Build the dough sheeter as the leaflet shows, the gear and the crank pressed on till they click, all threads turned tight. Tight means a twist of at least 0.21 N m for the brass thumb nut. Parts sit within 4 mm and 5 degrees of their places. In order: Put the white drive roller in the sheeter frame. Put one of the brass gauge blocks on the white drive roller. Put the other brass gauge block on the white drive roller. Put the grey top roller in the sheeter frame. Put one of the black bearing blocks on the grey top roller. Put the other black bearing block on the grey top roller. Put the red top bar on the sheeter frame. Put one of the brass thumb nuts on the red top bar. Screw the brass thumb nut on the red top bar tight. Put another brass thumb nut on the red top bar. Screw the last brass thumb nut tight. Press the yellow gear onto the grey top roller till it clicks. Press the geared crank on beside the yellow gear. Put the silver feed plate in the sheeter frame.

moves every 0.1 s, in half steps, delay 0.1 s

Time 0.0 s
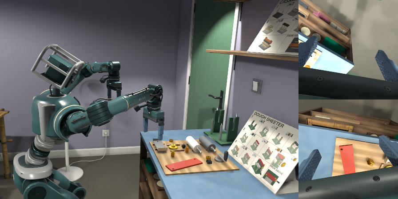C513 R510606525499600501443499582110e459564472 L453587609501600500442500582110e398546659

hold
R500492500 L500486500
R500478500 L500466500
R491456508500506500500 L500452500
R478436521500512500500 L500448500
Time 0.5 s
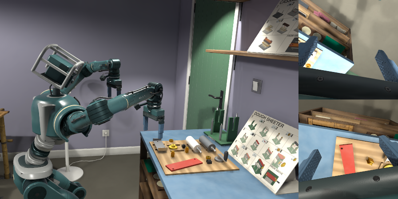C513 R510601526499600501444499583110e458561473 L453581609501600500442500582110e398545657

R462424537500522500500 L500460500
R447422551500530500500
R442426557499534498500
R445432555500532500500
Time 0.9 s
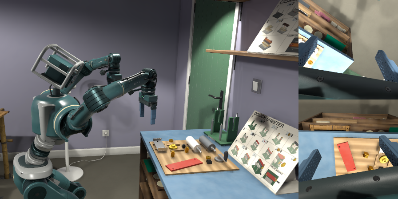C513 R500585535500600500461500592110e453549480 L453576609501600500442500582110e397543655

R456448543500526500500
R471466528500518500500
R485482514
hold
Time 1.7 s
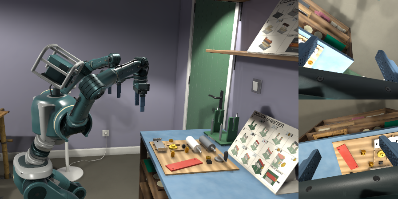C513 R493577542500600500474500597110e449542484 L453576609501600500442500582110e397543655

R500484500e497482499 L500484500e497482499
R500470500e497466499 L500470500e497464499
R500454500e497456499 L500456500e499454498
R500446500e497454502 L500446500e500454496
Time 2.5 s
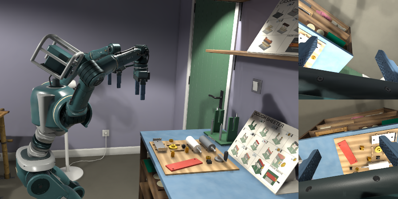C513 R493560542500600500474500597110e449526485 L453560609501600500442500582110e397528655

R500458500e499456498 L500458500e500456500
R500456500e499456498 L500456500e500456500
R500458500e499458498 L500458500e500458500
R500466500e501462497 L500466500e499460503
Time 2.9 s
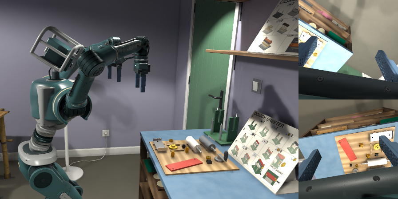C513 R493551542500600500474500597110e449517485 L453551609501600500442500582110e397519655

R500480500e501472494 L500480500e500470504
hold
hold
hold
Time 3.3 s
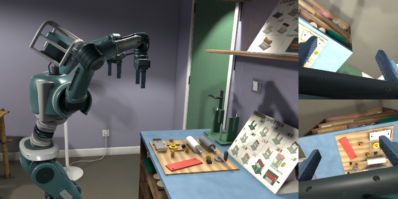C513 R493549542500600500474500597110e449514484 L453548609501600500442500582110e397515655

hold
R500498500 L500498500
B500500499
B501501495
B502503489
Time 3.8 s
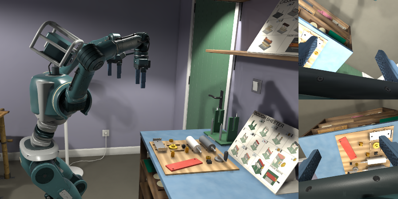C513 R493549541500600500475500597110e448513484 L453548609501600500443500582110e398515655

B503505482
B504507475
B505509468
B506510463
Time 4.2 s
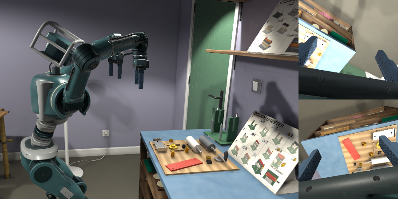C513 R490549537500600500481500598110e442513482 L455548606501600500448500586110e403515656

B507512457
B508513451
B509515446
B510516441
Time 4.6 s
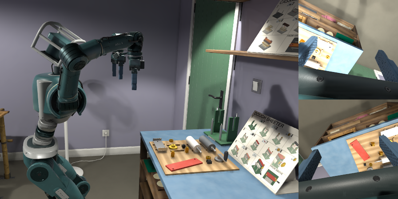C513 R484549527500600500495500600110e429513480 L460548601501600500461500592110e415515658

B511517436
B512518432
B513519428
B514520424
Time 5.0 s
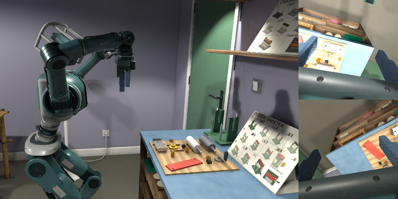C513 R474549515500600500515500599110e411514480 L464548592500600500480500598110e432515657

B514521420
B514521418
B515522416
B516522414
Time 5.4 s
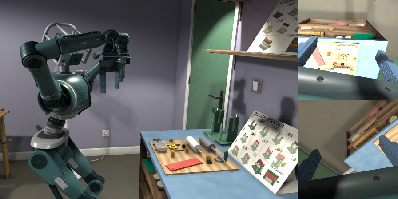C513 R459549503500600500538500593110e389514484 L468548581500600500504500600110e451515651

B516523413
B515523412
B515523412
B516523412
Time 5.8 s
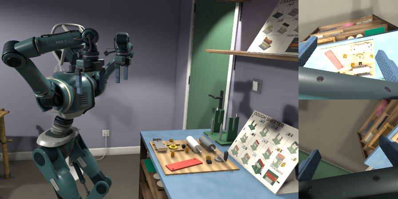C513 R440549496500600500560500580110e367514495 L468548568500600500529500596110e470515640

B516523413
B515522415
B515522417
B514521418
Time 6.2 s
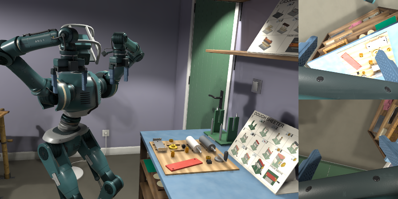C513 R420549493500600500578500562110e350514510 L466548556500600500552500585110e486515625

B514521421
B513520424
B513519428
B512518432
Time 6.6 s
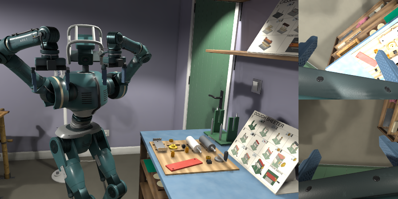C513 R402549495500600500590500543110e337514527 L461548546500600499570500572110e496515609

B511517437
B510516442
B509514446
B508513452
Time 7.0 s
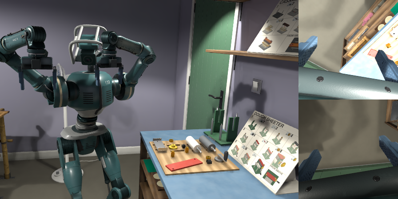C513 R389549499500600500596500527110e331514542 L456548539500600499581500558110e501515595

B507511458
B506510463
B505508469
B504506476
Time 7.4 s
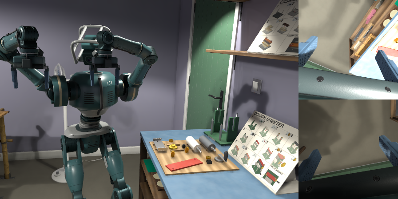C513 R381549502500600500599500516110e328513552 L451548535500600499587500549110e503515586

B503505483
B502503489
hold
hold
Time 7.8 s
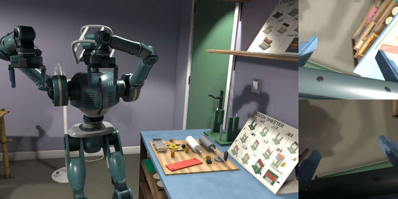C513 R378549504500600500599500512110e327513555 L450548534500600499589500546110e503515583

hold
R500514500 L512504504500498500500
R500532500 L529510512499494498500
R500562500 L555520522500490496500
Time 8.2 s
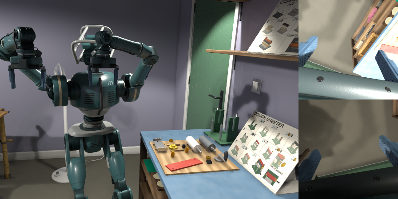C513 R378552504500600500599500512110e326515555 L453549535500600499588500547110e506515584

R502586499 L574526530501484494500
R502598499 L592532538501482494500e575510549
R501594502 L601534542498480494500e579512559
R499570503 L604536542500480493500e576518563
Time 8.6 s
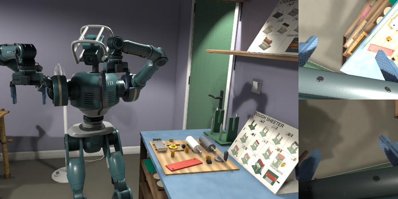C513 R378571504500600501599500512110e321521552 L471555543504600499581497558110e521517594

R500544500 L604536542500480493500e571524561
R502522499 L604536542500480493500e566528565
L602536544500478493460e561532565
L602536544500478493460e555534567
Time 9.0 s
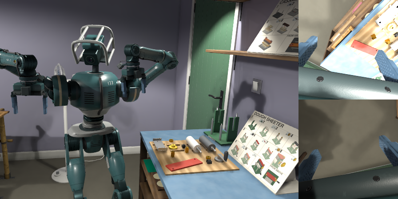C513 R378577504500600501599500512110e320523551 L493563552509600500571494570105e536523607

L603536541500480493460e549538568
L604536542500480493460e545542569
L602536544500480493460e539544568
L602536544500478493460e535546568
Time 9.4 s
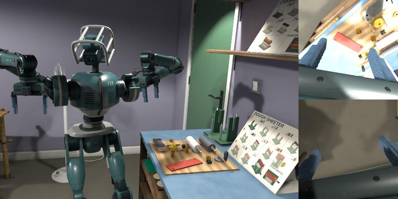C513 R378577504500600501599500512110e320523551 L514571561514599501560491580069e546532622

L603536541500478493460e528548565
L603536541500480493460e522548564
L602536544500480493460
L601534542499480491460
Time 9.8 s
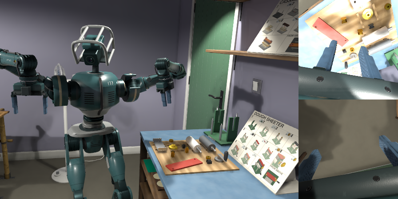C513 R378577504500600501599500512110e320523551 L536579570518598504546488588033e551543637

L603534541499480491467
L603534541500480493500
L604536542500478493500
L604536542499478491500
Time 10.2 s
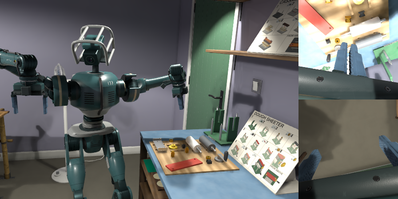C513 R378577504500600500599500512110e320523551 L558587579521597507532487594000e552553648

L604534542499480491500
L603534541500480493500
L604536540500480493500
L604536540499480491500
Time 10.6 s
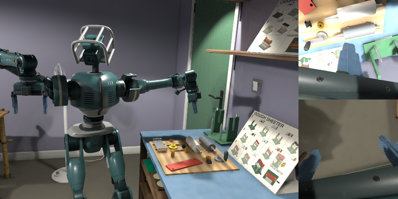C513 R378577504500600500599500512110e320523551 L579595588525596510517486598000e552560654

L605534541499480491500
L605534541499478491500e498502504
L604534540500478493500
L604534540499480491500
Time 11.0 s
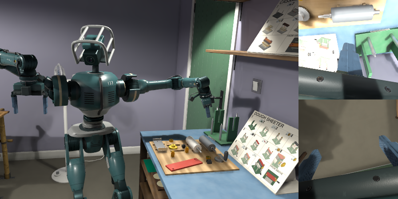C513 R378577504500600500599500512110e320523551 L601602598527595514500485599000e552562656

L602538539499480491500
L596550538499482491500
L588564533500484493500
L568582525498486494500
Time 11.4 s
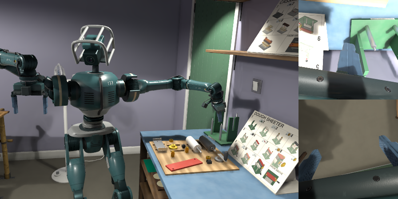C513 R378577504500600500599500512110e320523551 L621613607530594519486485598000e553562651

L550596515500490496500
L529602508498496497500
L512594500
L502570496
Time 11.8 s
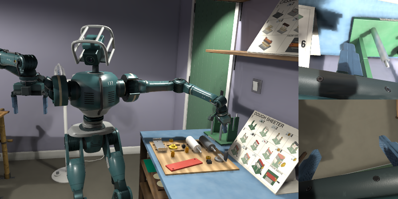C513 R378577504500600500599500512110e320523551 L628633610531593520481486597000e554565646

L500544496
L501520497
L499506498500500500500
L499500498
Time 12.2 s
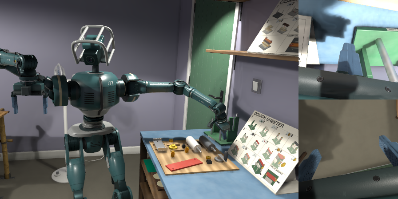C513 R378577504500600500599500512110e320523551 L628639609531593519481486597000e555567644

hold
hold
hold
L501500497
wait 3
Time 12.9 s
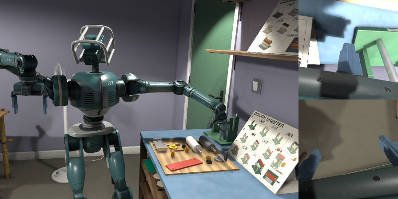C513 R378577504500600501599500512110e320523551 L628639609531593519481486597000e555567644

L503508501
L506518501
L509536503500498500500
L512550507
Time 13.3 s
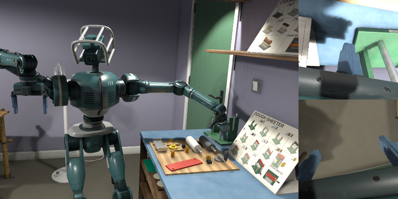C513 R378577504500600500599500512110e320523551 L629643609531593520481486597000e555568641

L507552510
L500544514
L491526520499504498500
L484508523499508498500
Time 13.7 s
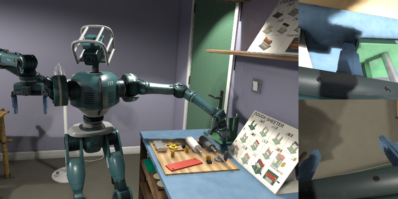C513 R378577504500600501599500512110e320523551 L629652612532593519482486597000e555571641

L479498523500512500500
L471498533502512503500
L463498543505512504500
L460498549505512504500
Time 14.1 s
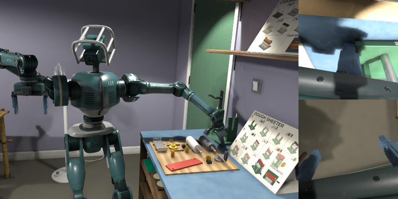C513 R379577503500600501599500512110e320523551 L626652613536592512492490599000e554570650

L459498555508510505500
L461498558510510505500
L465498563510510505500
L468498564510510505500
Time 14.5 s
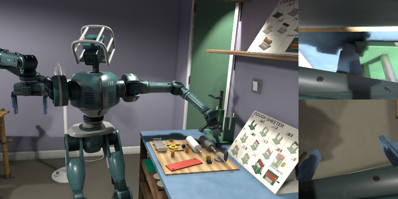C513 R379577503500600501599500512110e320523551 L620652617537593507504491600000e550570661

L498496504500500500510
L510496493500494500505
L510498493502496499500
hold
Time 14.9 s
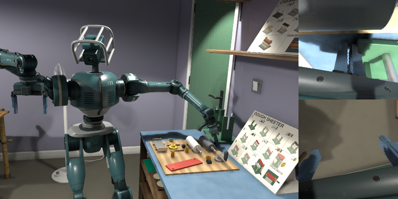C513 R379577504500600500599500512110e320523551 L620652618537593506504492600000e550570662

hold
hold
L499500503503500501500
L499500506504498502500
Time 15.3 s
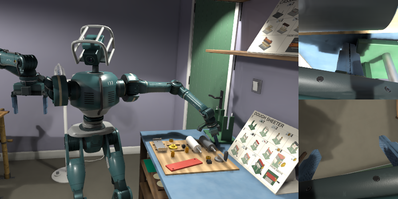C513 R378577504500600500599500512110e320523551 L620652618537593507504491600000e550570662

L495498508507496503500
L495498510507496503500
L495500510507498503500
L496500512506498501500
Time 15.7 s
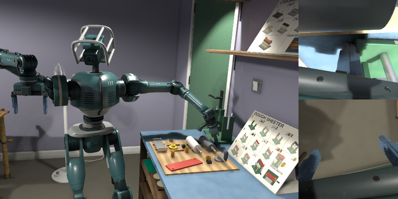C513 R378577504500600501599500512110e320523551 L619651618535593511502487599000e550570660

hold
hold
L496500512
L496500517
L495498522
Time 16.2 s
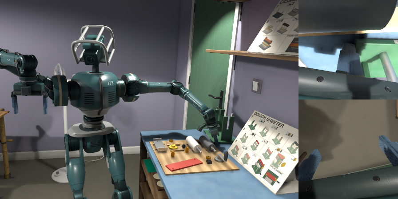C513 R378577504500600501599500512110e320523551 L619651618536593511502487599000e550570661

L495498529
L495498537
L494496542507498503500
L494496547508500502500
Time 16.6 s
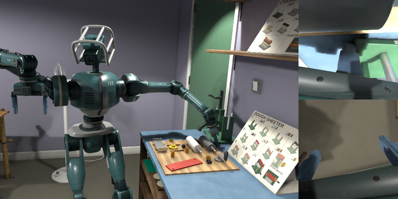C513 R378577503500600501599500512110e320523551 L619651619536593509504489599000e549570663

L494496549508502502500
L493496552510502501500
L496496553512502500500
L497496554512502500500
